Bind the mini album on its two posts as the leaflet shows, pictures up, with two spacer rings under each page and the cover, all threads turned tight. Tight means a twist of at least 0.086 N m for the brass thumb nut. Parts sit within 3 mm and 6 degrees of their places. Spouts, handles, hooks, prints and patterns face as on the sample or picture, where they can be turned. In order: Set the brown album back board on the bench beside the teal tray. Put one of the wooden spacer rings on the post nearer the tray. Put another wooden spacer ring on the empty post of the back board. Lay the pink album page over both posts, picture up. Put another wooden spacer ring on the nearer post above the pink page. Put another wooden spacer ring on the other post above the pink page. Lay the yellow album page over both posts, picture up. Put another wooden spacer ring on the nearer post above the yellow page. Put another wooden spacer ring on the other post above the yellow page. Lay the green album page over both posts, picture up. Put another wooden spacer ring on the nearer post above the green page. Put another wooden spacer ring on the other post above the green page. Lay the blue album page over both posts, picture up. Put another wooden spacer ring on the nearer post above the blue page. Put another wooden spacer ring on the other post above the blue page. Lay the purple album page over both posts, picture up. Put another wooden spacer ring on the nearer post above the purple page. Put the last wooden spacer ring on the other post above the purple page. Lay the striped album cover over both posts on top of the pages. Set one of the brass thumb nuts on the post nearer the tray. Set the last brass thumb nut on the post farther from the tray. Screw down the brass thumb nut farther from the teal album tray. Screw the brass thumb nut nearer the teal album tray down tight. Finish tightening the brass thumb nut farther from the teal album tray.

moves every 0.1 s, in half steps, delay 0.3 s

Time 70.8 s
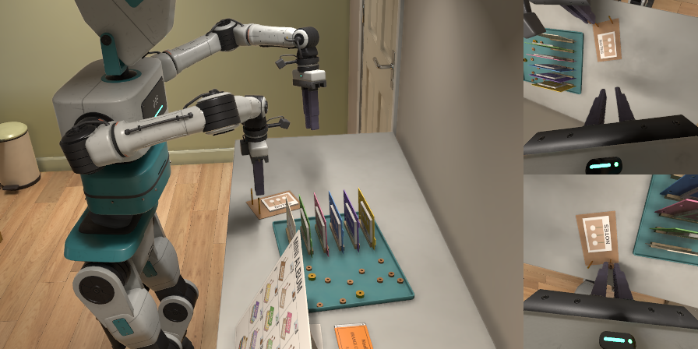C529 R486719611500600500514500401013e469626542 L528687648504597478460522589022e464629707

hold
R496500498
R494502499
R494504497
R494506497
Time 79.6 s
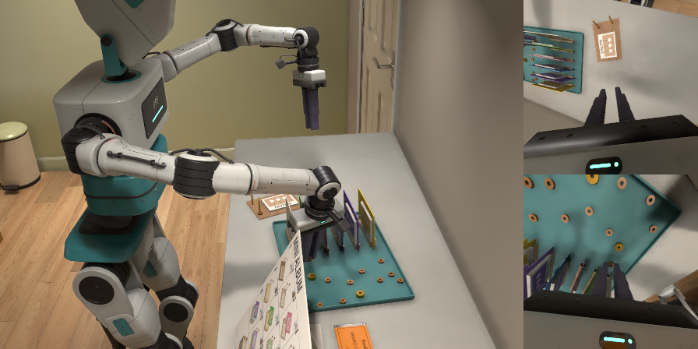C529 R516727544487596526411500455013e459640498 L528687648504597478460522589022e464629707

R492422541
R487438564
R481452585
R474468595500498500500
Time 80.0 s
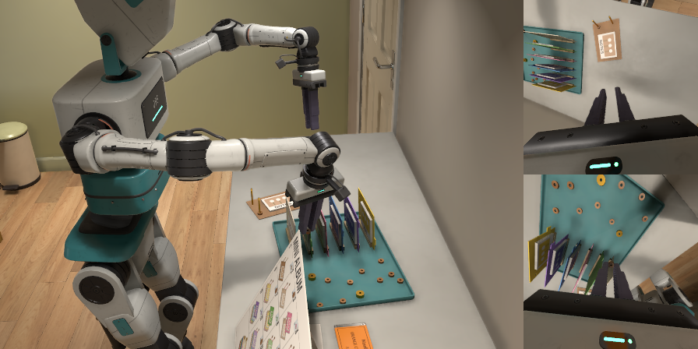C529 R515707547487596526411500455013e457629497 L528687648504597478460522589022e464629707

R471478600
R466490598e512480539
R462496599e512482541
R460504597e515488545
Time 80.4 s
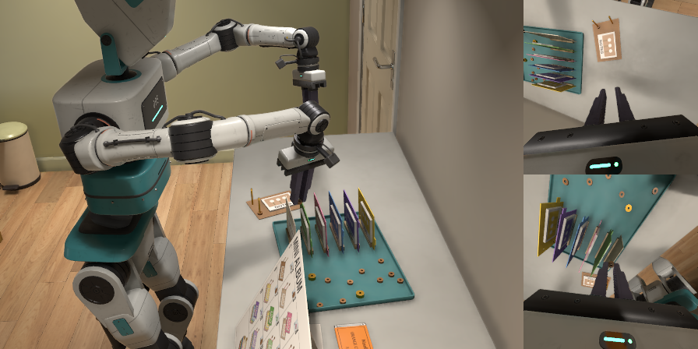C529 R511697566487596526411500454013e459623503 L528687648504597478460522589022e464629707

R458512597e515494547
R456518593502498500500e515498549
R454522592e514500551
R451528588e514504553
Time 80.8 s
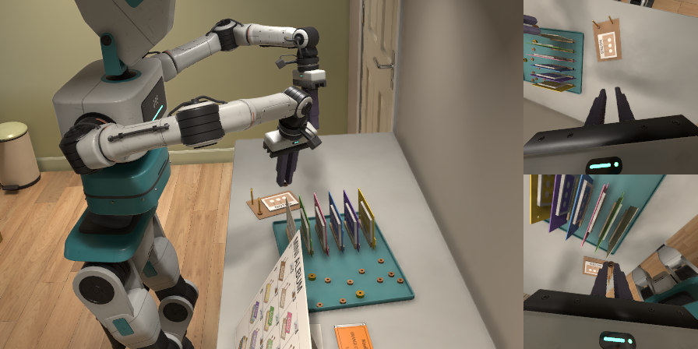C529 R502697587486596526411500454013e462619513 L528687648504597478460522589022e464629707

R449534584e512506555
R448542580e510508555
R449548572
R456550557
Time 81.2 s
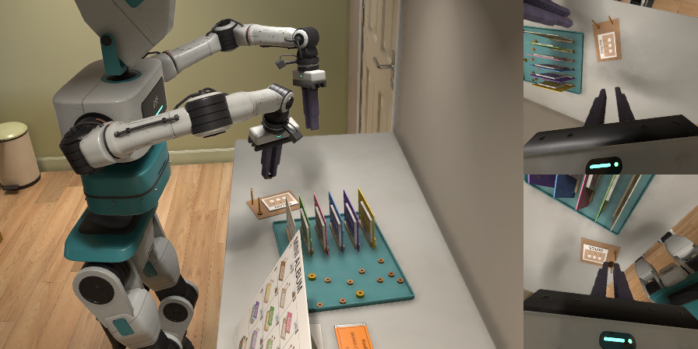C529 R492703607486596526412500453013e465619524 L528687648504597478460522589022e464629707

R468550542500498500500
R482542522
R495530507
R500514500
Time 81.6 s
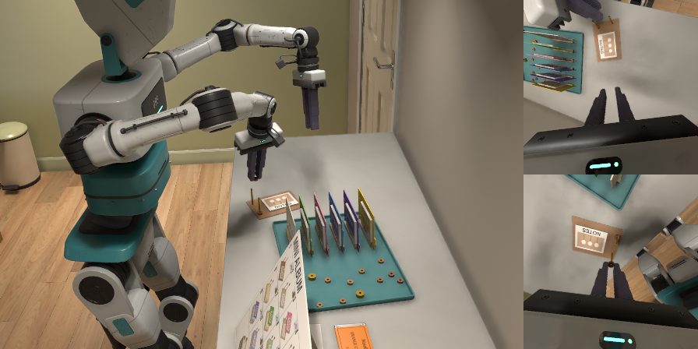C529 R481713622486596526412500453013e468622536 L528687648504597478460522589022e464629707

R500504500
hold
hold
R498500502
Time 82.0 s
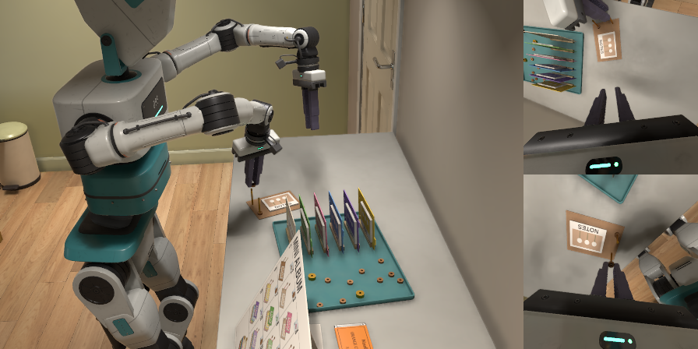C529 R480719623486596526412500452013e468625540 L528687648504597478460522589022e464629707

R497502506
R495502509
R495504509
R495504509
R497506506
R496508504
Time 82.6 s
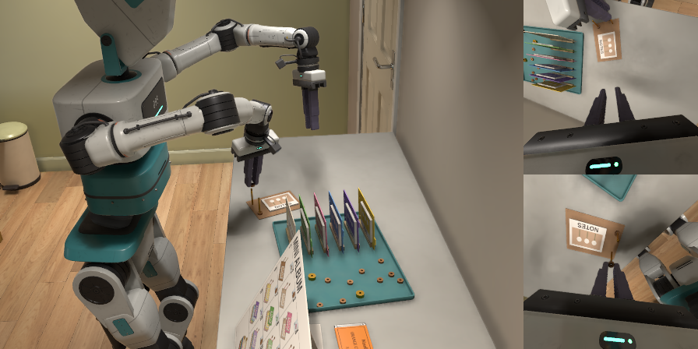C529 R479719624486596526412500452013e468626541 L528687648504597478460522589022e464629707

R498512502
R498512500
R500510500
R500510500
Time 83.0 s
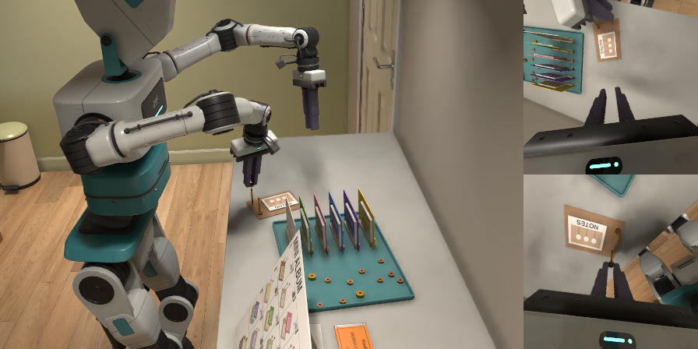C529 R478720626486596526412500452013e469626542 L528687648504597478460522589022e464629707

R500512500
R500510500
R500504500
hold
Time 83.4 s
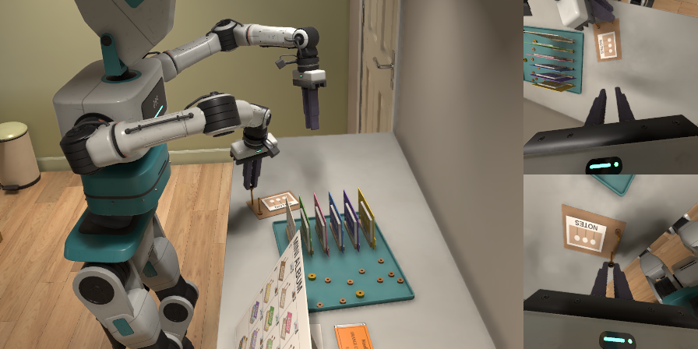C529 R478723626486596526412500452013e469628543 L528687648504597478460522589022e464629707

hold
R500504500 L500502484500496500500
R500512500 L502502466500492502500
R500520500 L506504447502484504500
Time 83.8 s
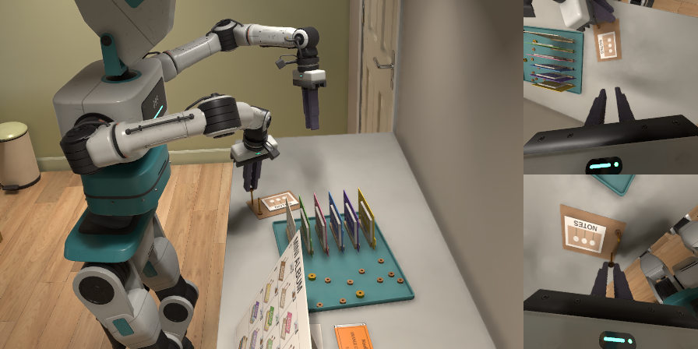C529 R478724626486596526412500452013e469628543 L528687648504597478460522589022e464629707

R500534500 L511508436505474506500
R500544500 L513510432505466508500
R502536500 L511508432505464506500
R500530500 L507506435505464506500
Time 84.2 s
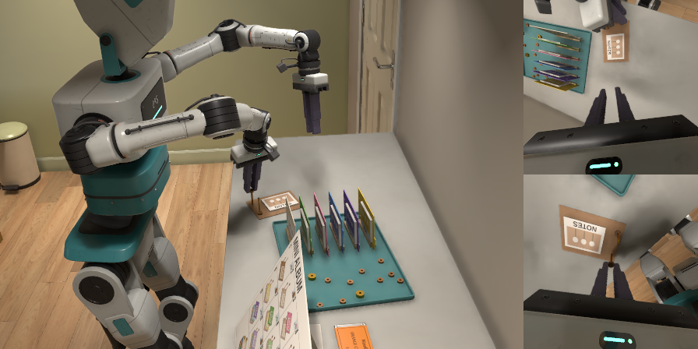C529 R478727626486596526412500452013e469629543 L528688639504598479451520585022e467628702

R500526500 L505508437505464506500
R500518500 L503510439504462504500
R500510500500500500511 L502510441504462504500e516488446
R500504500 L500510444504464504500e516488442
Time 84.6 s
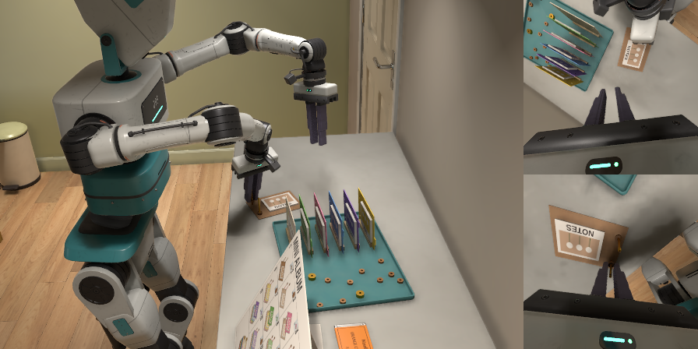C529 R478734626486596526412500452013e470635545 L531690625504599485429514569022e474627690

L498510444504464504500
L496512444504462504500
L494514444504462502500
L492516447504464502500
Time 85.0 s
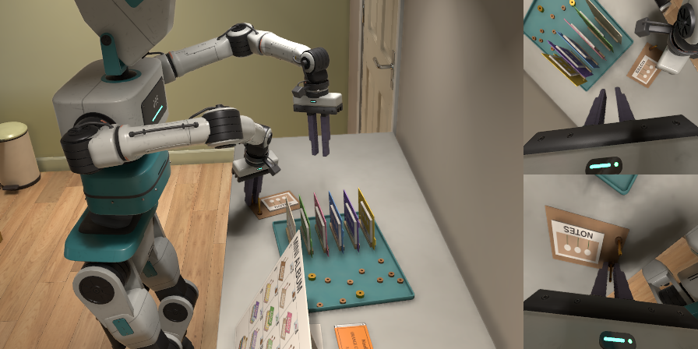C529 R478737626486596526412500452015e470636545 L531692612504599490412509547022e478624677

L490516447504464502500
L488518447504462502500
L486522449504464500500
L485526457504468500500
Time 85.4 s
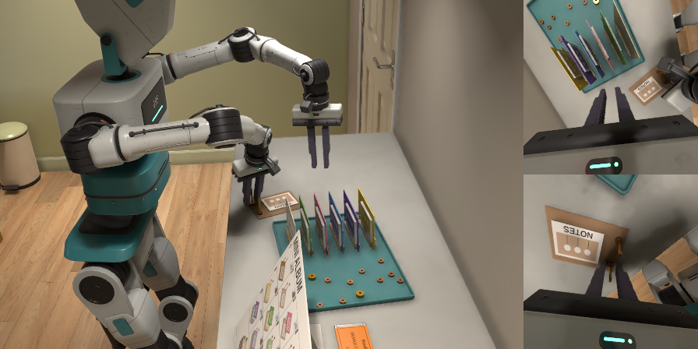C529 R478737626486596526412500452024e470636545 L529696600504600495402505520022e480625664

L486528463504472500500
L491528475502482500500
L495524487500492500500
L500514496500496500500
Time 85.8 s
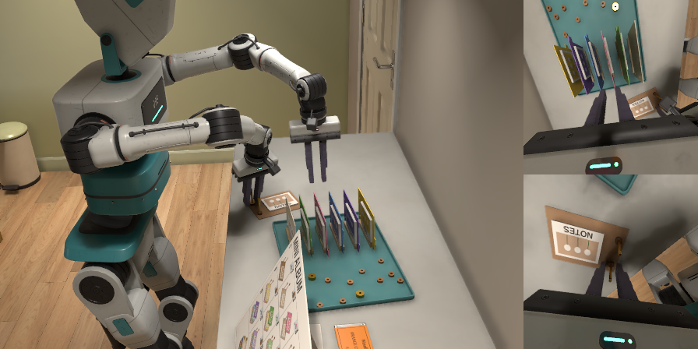C529 R478737626486596526412500452024e470636545 L526701589505600500400504494022e481626653

hold
hold
hold
L502510500498500504500
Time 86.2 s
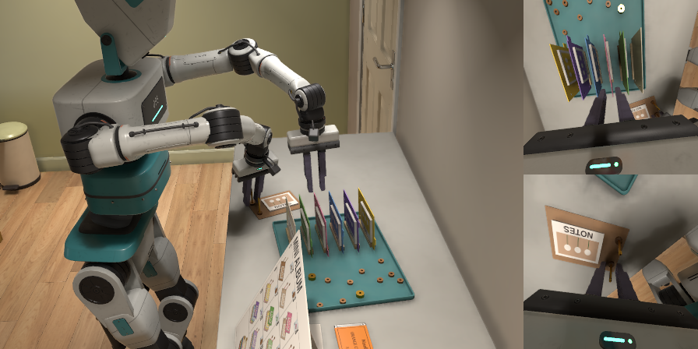C529 R478737626486596526412500452024e470636545 L525705587504600501401505488022e481628648

L504522500499500508500
L502538500499500508500
L502546500
L500544500
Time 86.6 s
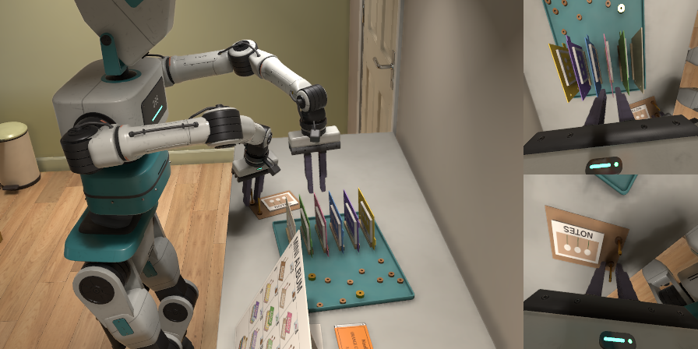C529 R478737626486596526412500452024e470636545 L526706587502600500401502488022e481629648

L500532500
L500516500
hold
hold
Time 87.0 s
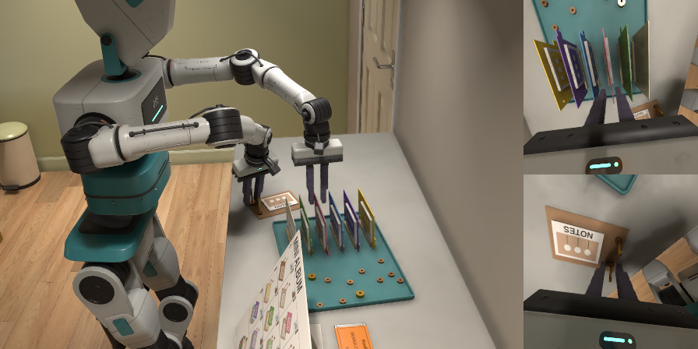C529 R478737626486596526412500452024e470636545 L526715587499600500401499488022e481635646

L500500500500500500478
hold
hold
hold
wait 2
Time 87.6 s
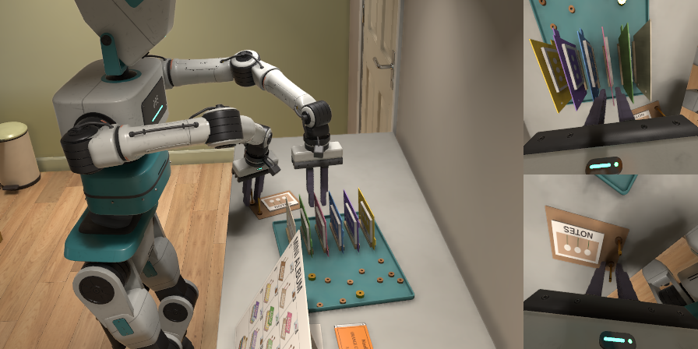C529 R478737626486596526412500452024e470636545 L526717587500600500401500488021e481636646

L500498500
L500486500
L500468500
L500442500
L500422500
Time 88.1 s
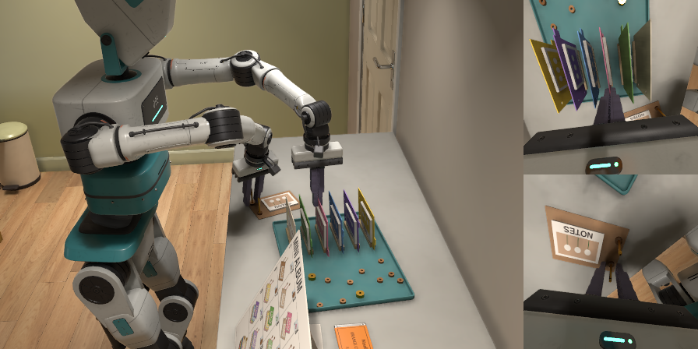C529 R478737626486596526412500452024e470636545 L526717587500600500401500488001e481636646

L500410500
L500406500
L500414500
R500498500 L500432500498498502500
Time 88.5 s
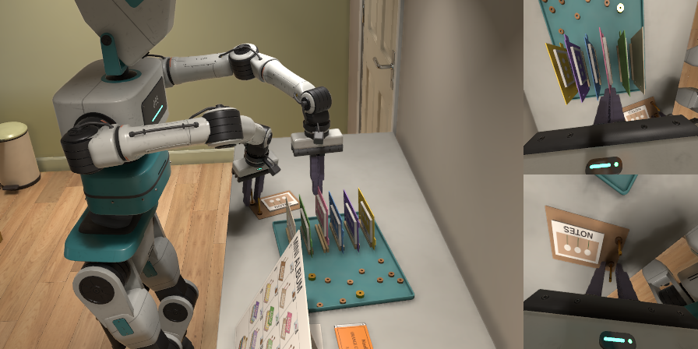C529 R478737626486596526412500452024e470636545 L526705587500600500401500488001e481630646

R500486500 L500454502490490505500
R500468500 L500472502483482508500
R500448502 L503484506479478512500
R500434500500500500540e495454489 L500488504479476514500e503502532
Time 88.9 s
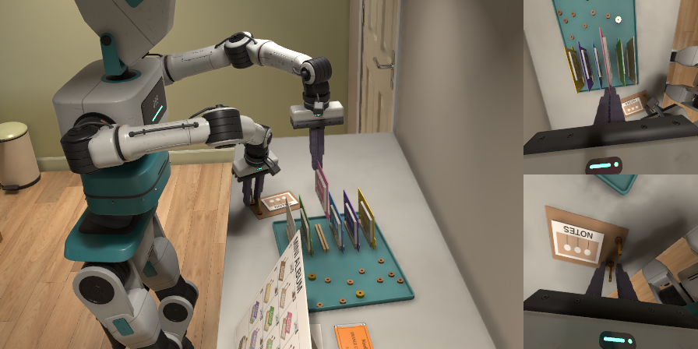C529 R478736626486596526412500452024e470636545 L526687587499600499401499487001e479622646

R500434496502500500540 L500490504480474516500
R501440488502500498540 L498490504480474516500
R505442469505496491540 L498492504480476516500
R509440449508492483540 L496494504480478518500
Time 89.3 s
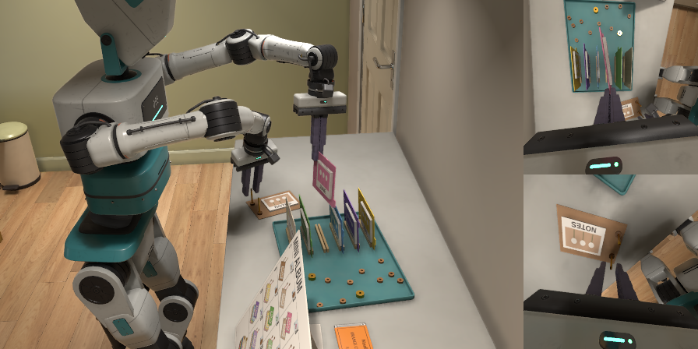C529 R478726626486596526412500452024e469629543 L526682588492598484405488473001e480622652

R515438432510490477540 L496496502480478520500
R522438425511488475539 L496496502480478520500
R530440422511486473500e457458400 L494496505482478522500
R536442422509486471500 L494496505482478522500
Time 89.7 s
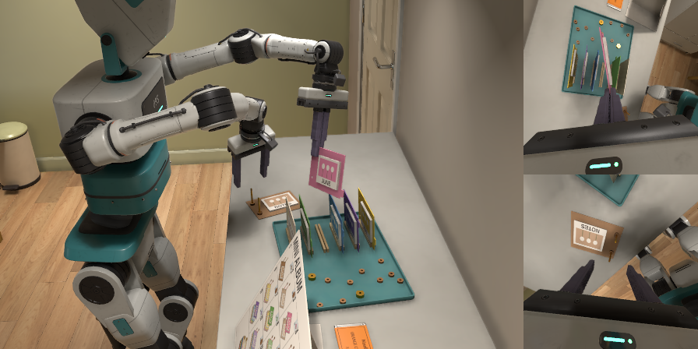C529 R479712619493595529414509450088e466619533 L526680589484593467414471459001e481625660

R540444425509486469500 L492498505482478524500
R545448429509488469500 L493500507484480524500
R551452432507488469500 L494504505486484522500
R556452438504488467500 L494506503488488517500
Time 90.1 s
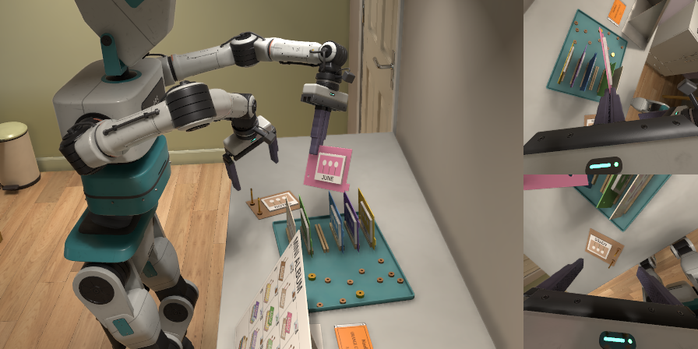C529 R485699603510592538423531444127e457609511 L525679589477584451428451450001e481630668

R562454443504490467500e456508442 L496510502491492513500
R566458445504490467500e460512450 L496512502495494509500
R573460450504490465500e469518459
R578466459502492466500e481520472
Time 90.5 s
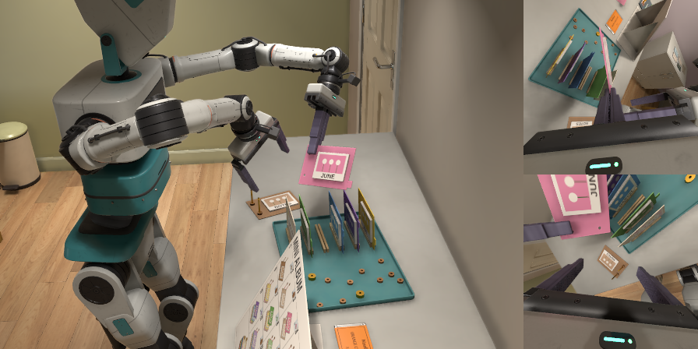C529 R496688588528585545440552440127e446610492 L523680590471574439444435448001e481635673

R578478473501494472500e497518488
R571490486500496478500
R550502499500498486500
R527508507501498492500
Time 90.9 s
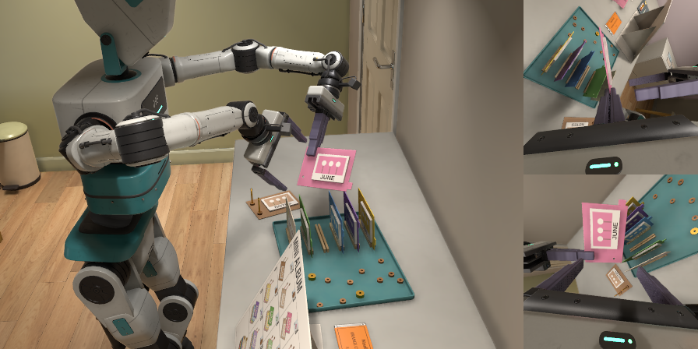C529 R512679577545574550460567438127e439613483 L523681591470571437448432448001e481637675

R511508507
hold
hold
hold
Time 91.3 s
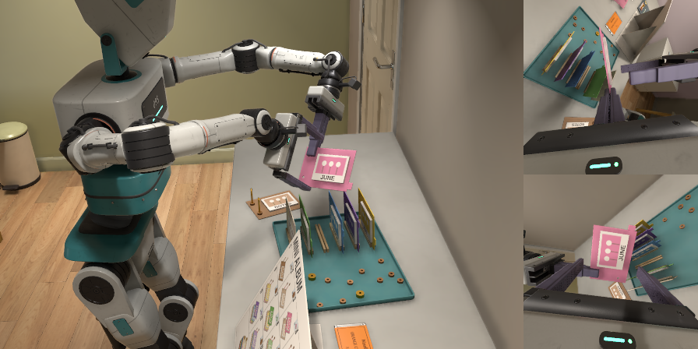C529 R523678576552568552470572437127e442616484 L523681591470571437448432448001e481637675

R509508505500500502500
R517518512
R520522516500500502500
R520522516
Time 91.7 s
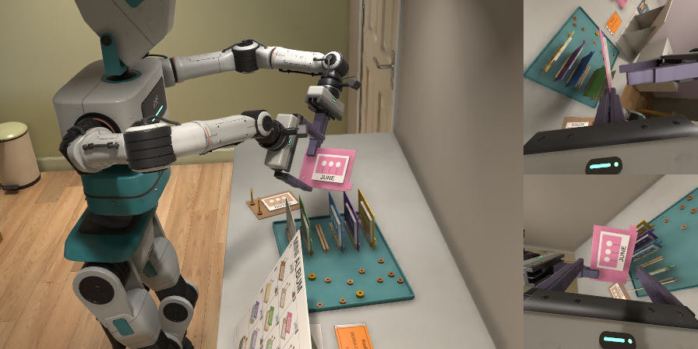C529 R524679576552567552470572437127e442617484 L523681591470571437448432448001e481637675

R516520516
R511516513
hold
R502502500
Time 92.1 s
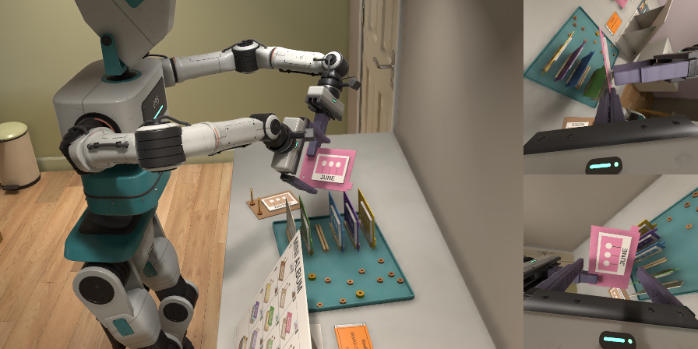C529 R528683579551568552469571437127e447618488 L523681591470571437448432448001e481637675

hold
R500500500500500500478
hold
hold
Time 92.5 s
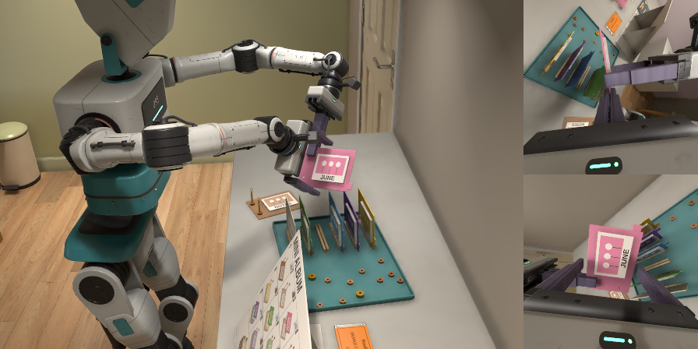C529 R529685581551568552469571437127e449619490 L523681591470571437448432448001e481637675

hold
hold
hold
hold
hold
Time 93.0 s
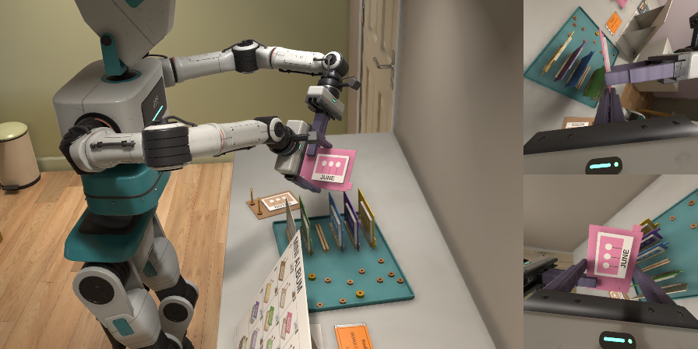C529 R529685581551568552469571437109e449619490 L523681591470571437448432448001e481637675

L500500500500500500521
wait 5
L502494504
L505484513
R497500506 L513470527
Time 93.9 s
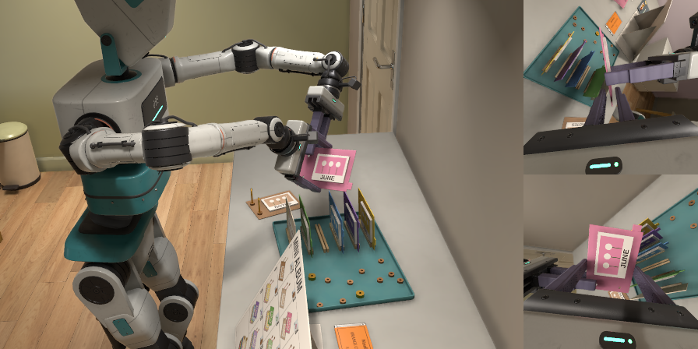C529 R529685581551568552469571437109e449619490 L523681591470571437448432448022e481637675

R490500519496498500500 L520454540
R482504534488492501500 L521448546
R475510547482488502500e523472546 L519452546
R471518551476484503500 L522466550503504494500
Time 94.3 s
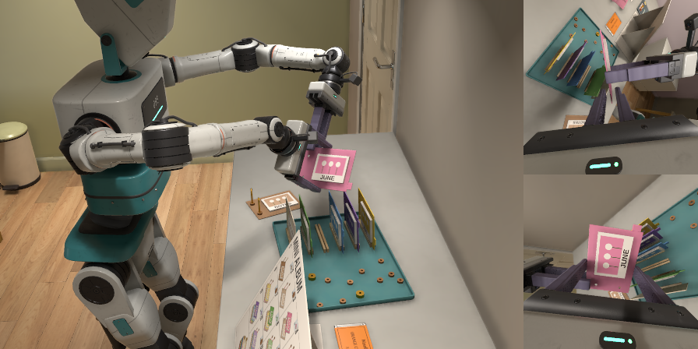C529 R529686581551568552469571437109e449619490 L524678594470571437448432448022e481636675

R469522552472480503500 L522488558507510487500
R469526550470478505500 L523508568512514481500
R471528547472478505500 L524526574516516476500
R471528545473476507500 L526536574518518476500
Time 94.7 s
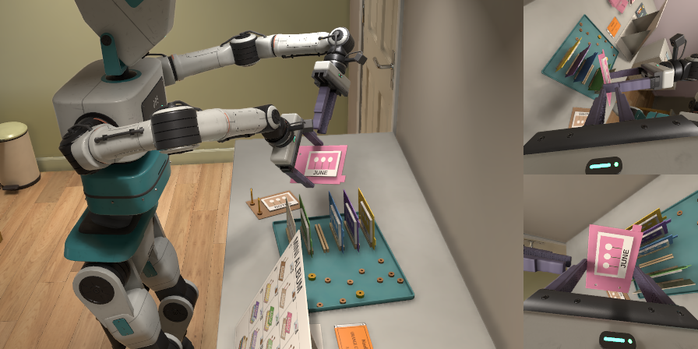C529 R524688591546575547474562426109e453614499 L529668604470572438446433448022e480631674

R471528543473476507500 L526542570518520476500
R470530541475476507500 L525546568518520476500
R470530539477476509500 L525552568518520478500
R470530537477476511500 L525554560518518480500
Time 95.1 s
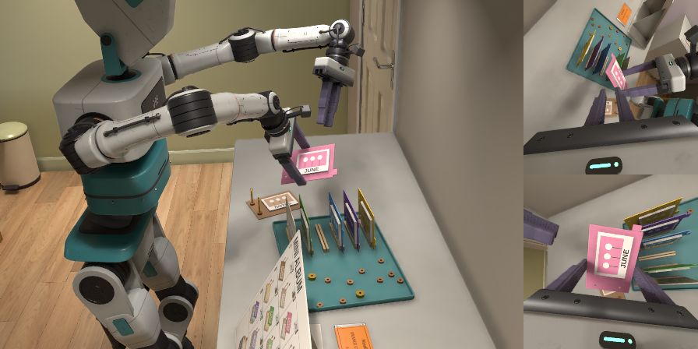C529 R517694601535586536486543411109e460612513 L534672620476583449430449450022e479629676

R470532535477474511500 L521554548516516482500
R470532537477474511500 L514548533511512489500
R470534535477474511500 L508538517506506495500
R469538533479474512500 L505522508502502498500
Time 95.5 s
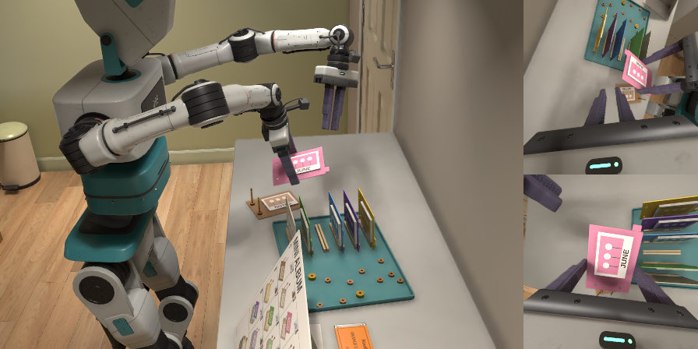C529 R511700610523594524502525403109e465615528 L540683634485592463416468456022e479630679

R467540532481474514500
R471540529483474512500
R475540525485478510500
R480538518489484509500 L500500500
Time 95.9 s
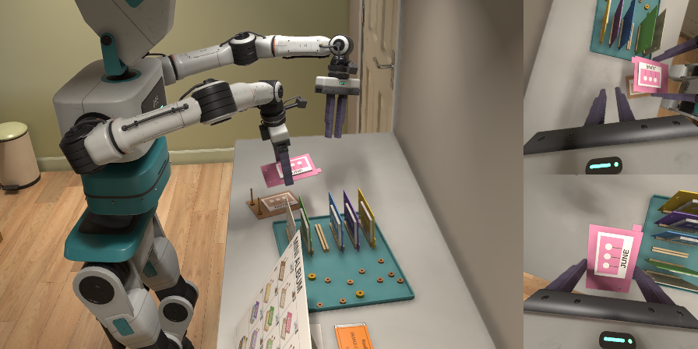C529 R504708618511599511520509402109e467621544 L542692639488594469412475460022e479633681

R489532511494490505500
R496520504498496502500
R498508500
R500502500
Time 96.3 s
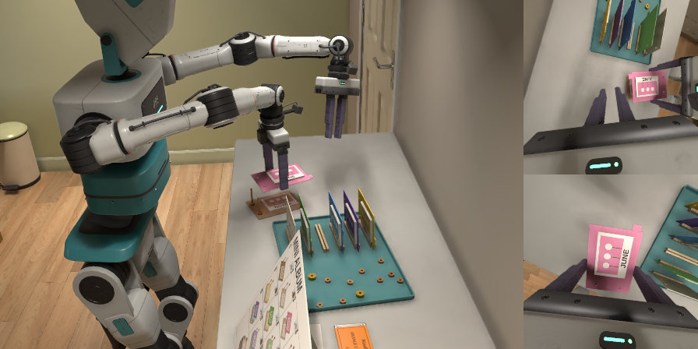C529 R498717623501600501536500407109e467629557 L542692639488594469412475460022e479633681

hold
hold
R487504495
R477508490
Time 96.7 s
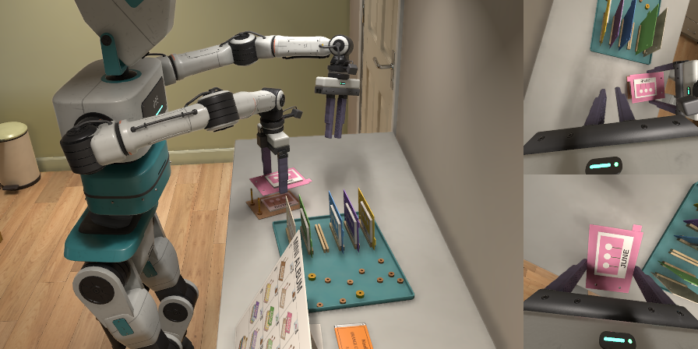C529 R498720624500600500538500407109e467632559 L542692639488594469412475460022e479633681

R479512492e501490488
R487516495502500500500e501496494
R494518499
R500516498
